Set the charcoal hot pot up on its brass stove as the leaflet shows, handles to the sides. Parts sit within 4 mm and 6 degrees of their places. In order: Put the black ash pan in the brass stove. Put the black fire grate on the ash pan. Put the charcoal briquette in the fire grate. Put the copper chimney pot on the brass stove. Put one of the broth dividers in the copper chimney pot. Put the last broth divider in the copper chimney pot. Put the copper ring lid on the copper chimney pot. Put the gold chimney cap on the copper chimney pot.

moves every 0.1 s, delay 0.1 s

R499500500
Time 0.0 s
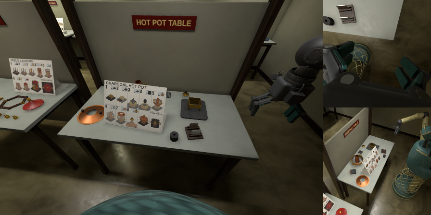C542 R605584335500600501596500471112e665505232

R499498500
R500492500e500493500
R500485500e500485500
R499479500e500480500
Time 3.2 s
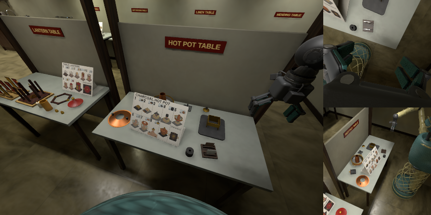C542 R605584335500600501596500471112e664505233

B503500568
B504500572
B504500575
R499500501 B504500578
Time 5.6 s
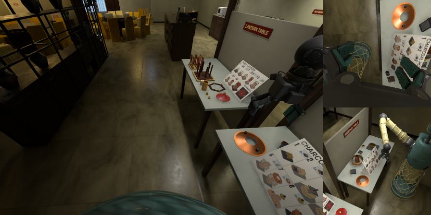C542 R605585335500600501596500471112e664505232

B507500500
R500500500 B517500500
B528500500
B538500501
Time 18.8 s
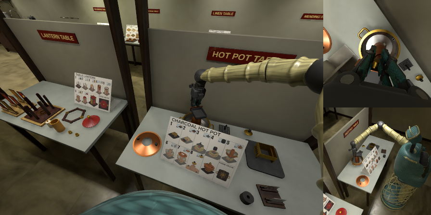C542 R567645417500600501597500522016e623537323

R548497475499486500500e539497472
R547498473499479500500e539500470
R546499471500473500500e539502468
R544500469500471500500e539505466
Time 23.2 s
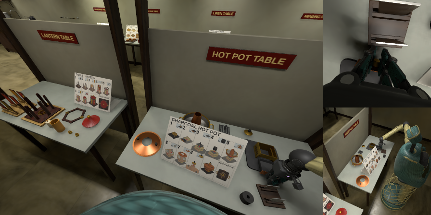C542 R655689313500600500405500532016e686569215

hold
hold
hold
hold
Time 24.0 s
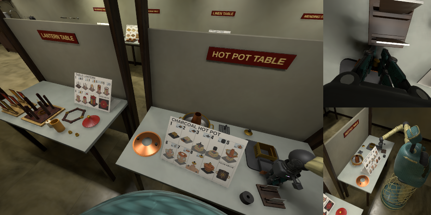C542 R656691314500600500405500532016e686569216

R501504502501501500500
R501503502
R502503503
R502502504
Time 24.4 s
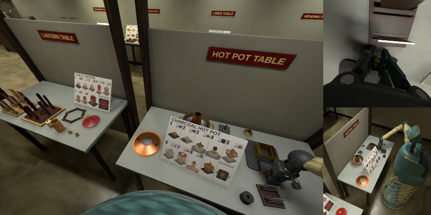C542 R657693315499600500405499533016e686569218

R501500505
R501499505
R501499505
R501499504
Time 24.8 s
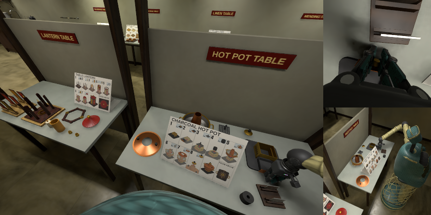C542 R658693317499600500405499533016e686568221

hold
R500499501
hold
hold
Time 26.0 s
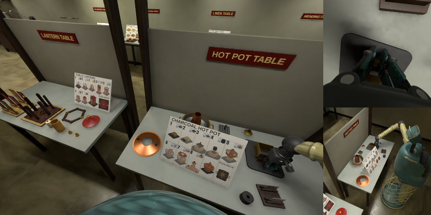C542 R664693334500600500405500533016e684566238

hold
R499499502
hold
hold
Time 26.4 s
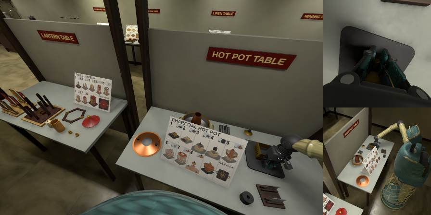C542 R665693336500600500405500533016e684566240

R499499500500500500520
hold
hold
R500500499
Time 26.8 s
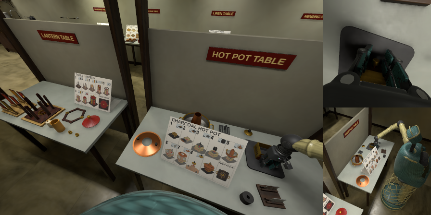C542 R665693336500600500405500533036e684566240

hold
R500500499
hold
R499499501
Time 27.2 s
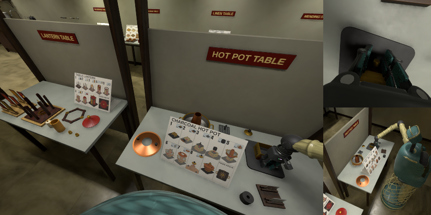C542 R665693336500600500405500533036e684566240

R499499501
R498494498
R497484494
R497474495
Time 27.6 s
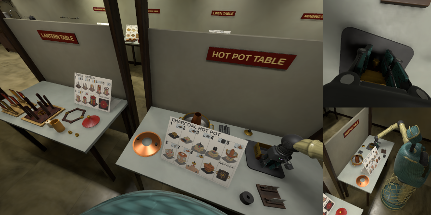C542 R664690335500600500405500533036e684565237

R497466500
R493461510500500500526e500491493
R489460521
R485465530
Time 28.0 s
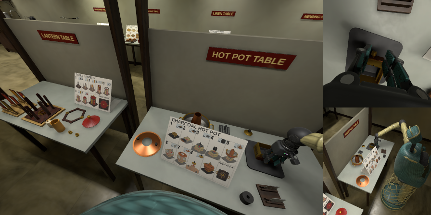C542 R662674339500600501405500533061e684560235

R481475538
R478486542
R476494544e487494548
R476500545
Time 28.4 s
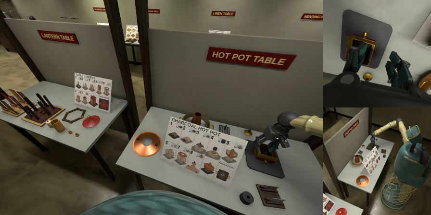C542 R653667357500600500405500533062e680554253

R477504545
R476506546
R475508546e480506547
R476509544e479509545
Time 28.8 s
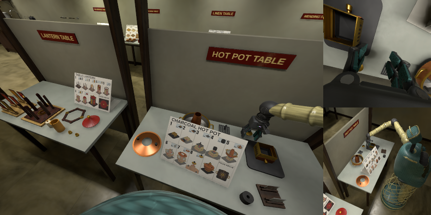C542 R642669377500600500405500533062e671554275

R477510543e477509544
R477509544e475509543
R477509544e475513540
R479508538
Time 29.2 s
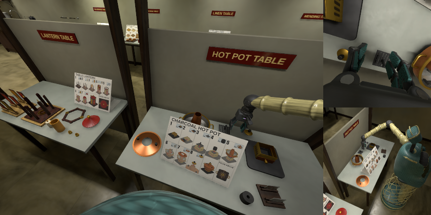C542 R632673397500600499405500533062e660559294

R485506529
R491503518
R496501507
hold
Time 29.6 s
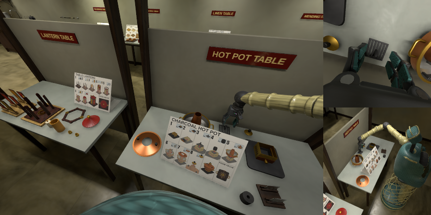C542 R627675405500600500405500533062e654562302

hold
hold
hold
hold
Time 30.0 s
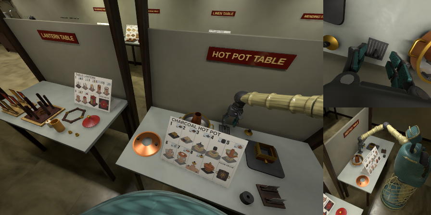C542 R627675405500600500405500533062e654561302

R501499499
hold
hold
R500500500
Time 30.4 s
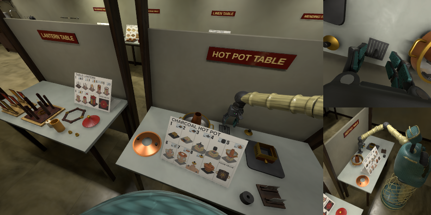C542 R628675405500600500405500533062e655561302

hold
hold
R498510499500500500474
R498520499
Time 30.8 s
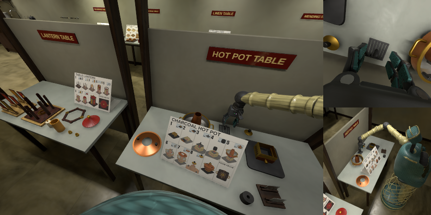C542 R628677405500600500405500533061e654562303

R497524500
R498522501e497515506
R499518500e498513504
R500513500500500500500e498508503
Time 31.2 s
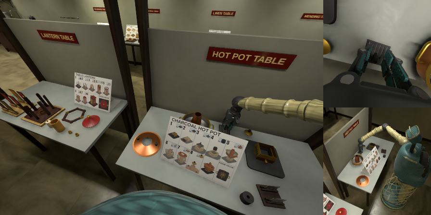C542 R627686405500600500405500533036e653568305

R499507500e499504501
R499502500e500502500
hold
R500498500500500500464
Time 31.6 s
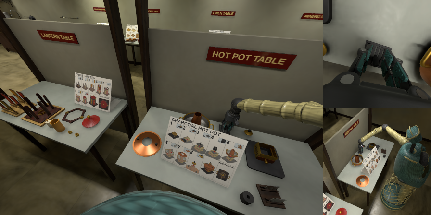C542 R627688405500600500405500533036e653569305

hold
R499500500
hold
hold
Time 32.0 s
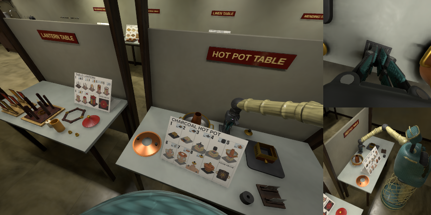C542 R627688405500600500405500533011e653569305

hold
hold
hold
hold
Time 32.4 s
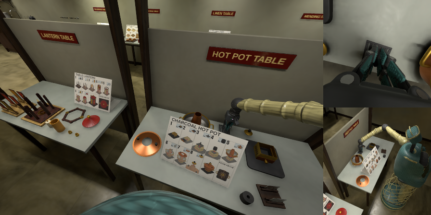C542 R627688405500600500405500533011e653569305

hold
R500489496500504500500
R501478490500510500500
R503471477500518500500
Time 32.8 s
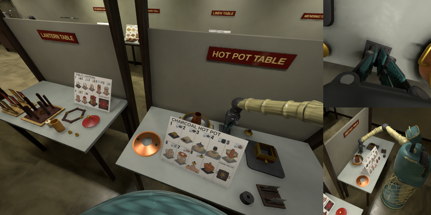C542 R627684403500600500408500539011e654565303

R506471462500525500500e522472468
R509473455500529500500e525473461
R513476453499530500500e524476459
R517477454499530500500e523480457
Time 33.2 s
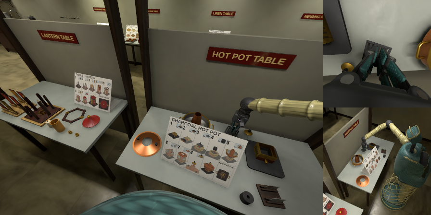C542 R631673385500600501432499573011e664553287

R522478456499530500500e522483455
R528479459499531500500e520486455
R534480463499530500500e518489455
R540484468499530500500e516494457
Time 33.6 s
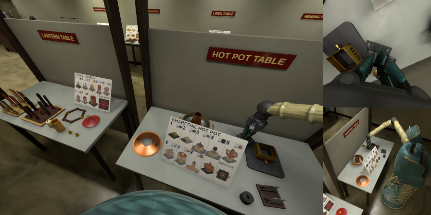C542 R644664367500600501472499596011e674547267

R545487472499530500500e514498460
R547493477499530499500e512502466
R545501481499529499500
R533511487500524499500
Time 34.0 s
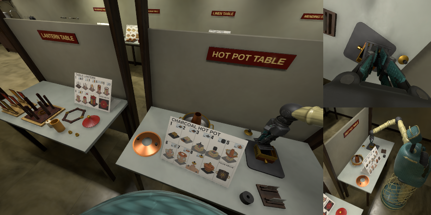C542 R663661357499600500517500599011e679548251

R518517493500517499500
R507512497499509499500
hold
hold
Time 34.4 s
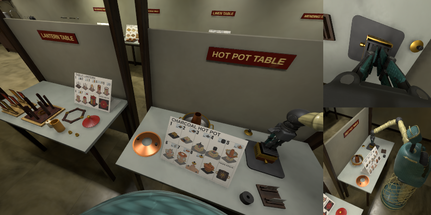C542 R668667355500600499532501595011e679549251

hold
hold
R499499501
hold
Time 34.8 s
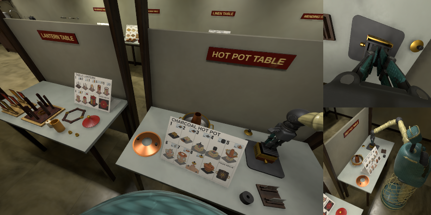C542 R668666355500600500532500595011e679549251

hold
hold
R499499500
hold
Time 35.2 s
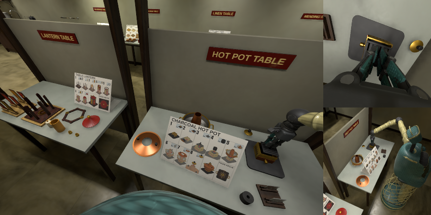C542 R668666355500600500532500595011e679549251

R498499501
hold
hold
hold
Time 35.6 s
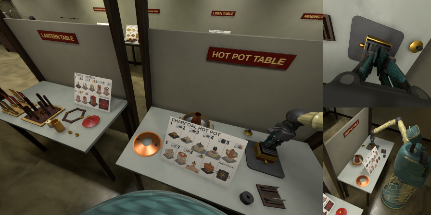C542 R668666355500600500532500595011e679549251

hold
hold
hold
R499500500501500500500
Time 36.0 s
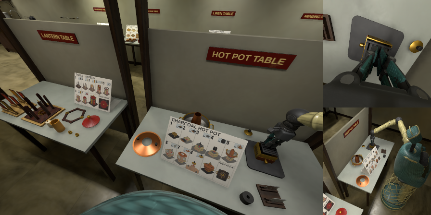C542 R668666355500600500532500595011e679549251

R498502499
R498504499501500500500
R499504499
R499503500501500500500
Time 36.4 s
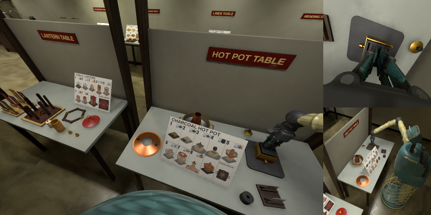C542 R668668355500600501532499595011e679550251

R499502500
R499503500
R499504500
R499505500
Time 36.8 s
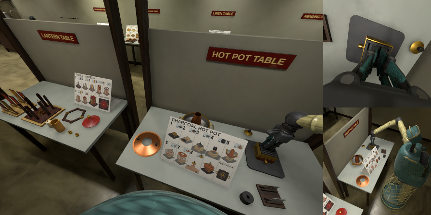C542 R668670355500600502532499595011e679550252

R499504500
R499504500e501505500
R500504500
R500504499
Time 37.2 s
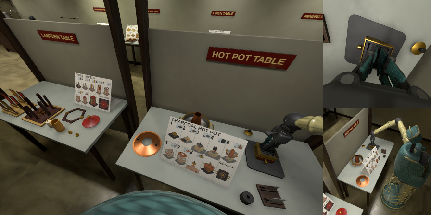C542 R668673355500600502532498595011e680552252

R499504499
R499505500
R499505500
R499503500
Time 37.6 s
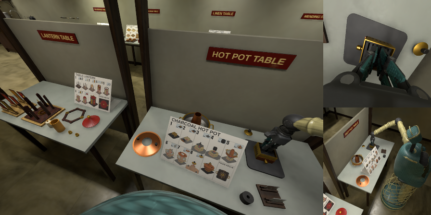C542 R668675355500600502532499595011e679553253

hold
hold
R499500500500500500521
hold
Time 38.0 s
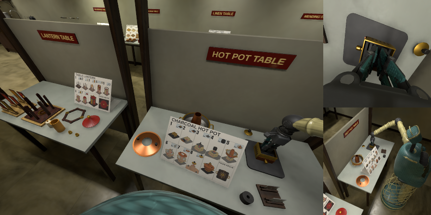C542 R668676355499600502532499595017e679553253

hold
hold
hold
hold
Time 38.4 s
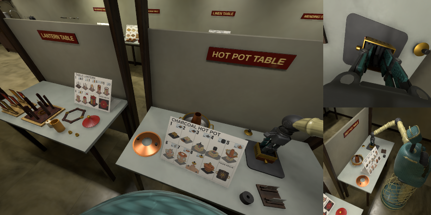C542 R668676355499600502532499595032e679553253

R500486500
R499473499
R493467493e502489483
R485470484500500500540e504492476
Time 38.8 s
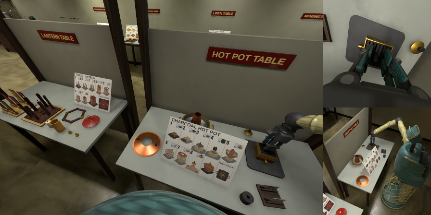C542 R667666353499600502532499595032e680549249

R475481473500500500540e505495471
R467493463499500500540e506500469
R463503459499500500529
R462508459
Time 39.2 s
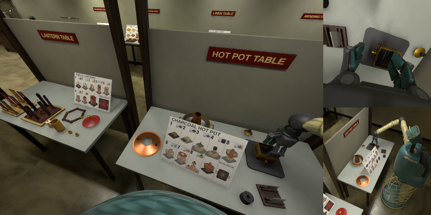C542 R654662339500600502532498595080e682549235

R463511459
R463513460e504512479
R464515459e504514479
R464515459e503513482
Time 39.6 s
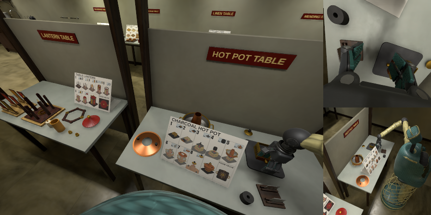C542 R638668321500600502532498595079e684553225

R464514460499500500500e503513484
R464514460
R464514461
R465514463499500501500
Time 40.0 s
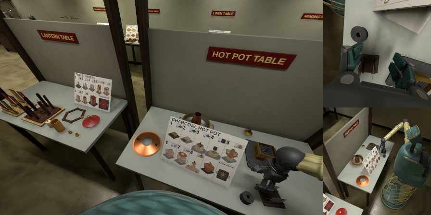C542 R622674303501600501532499595079e685558219

R471512469e501509497
R480508477e501509495
R490504487e500505497
R496501496e499502502
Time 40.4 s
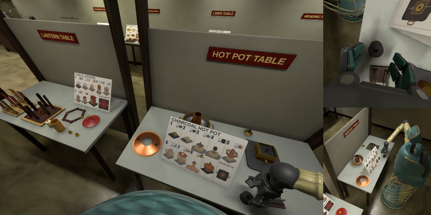C542 R613678293500600501532500595079e686561217

hold
hold
hold
hold
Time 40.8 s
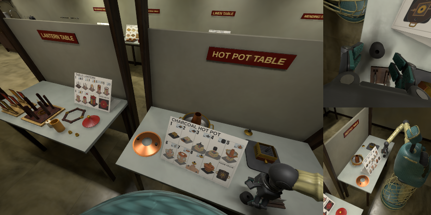C542 R613679293500600500532500595079e686561218

R500509501500500500493
R500519501
R500523500
R500522500
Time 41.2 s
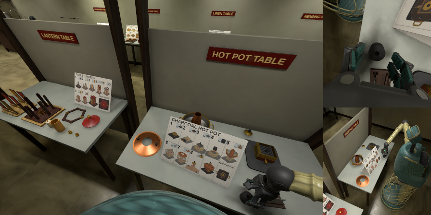C542 R613685293500600500532500595072e686561223

R500518500
R500513500
R499507500
hold
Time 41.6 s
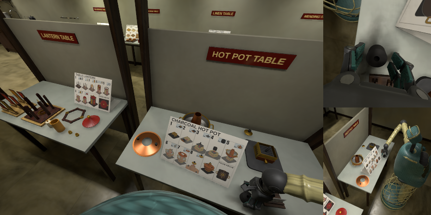C542 R613692293500600500532500595072e685562229

R500499500
R500499500500500500474
hold
hold
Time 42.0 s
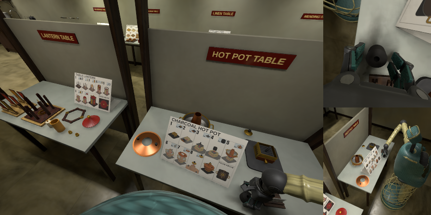C542 R613692293500600500532500595059e685562229

hold
R500500500500500499495
Re500504499
R499500500500500500500
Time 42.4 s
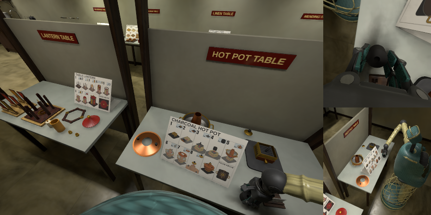C542 R614691293500600500532500595049e686563229

R500500499
R499500500
hold
hold
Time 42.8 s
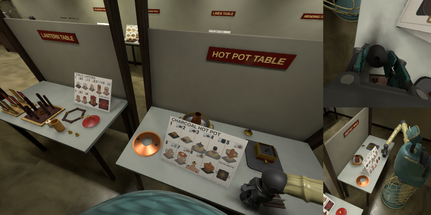C542 R613691293500600500532500595049e685563228

R501487502
R504473505
R512465513
R520463521
